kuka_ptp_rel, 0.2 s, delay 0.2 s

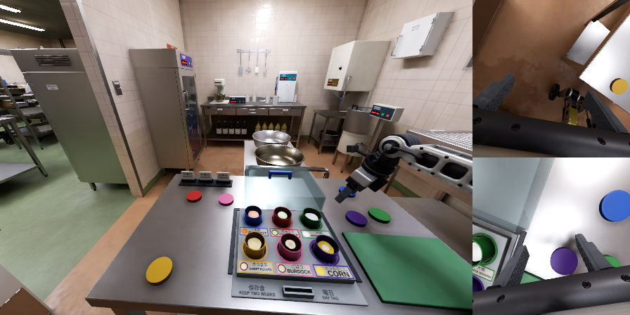R joints 79 66 -75 82 -91 77 -13, 525 -405 82, 27 15 -95, 46 -89 -1, 74. L joints 111 94 -79 118 -81 112 41, 307 428 219, 14 4 -99, 26 -96 -1, 110. Torso joints 378. Base. Camera 132 -6 431, 89 -6 -45, -7 -100 0

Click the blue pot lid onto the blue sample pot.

R: PTP_REL {A1 -0.45, A2 -3.21, A3 0.66, A4 -8.99, A5 -1.18, A6 -3.67, A7 1.50}
L: PTP_REL {A1 -0.02, A2 0.04, A3 -0.02, A4 0.06, A5 -0.01, A6 -0.05, A7 0.01}
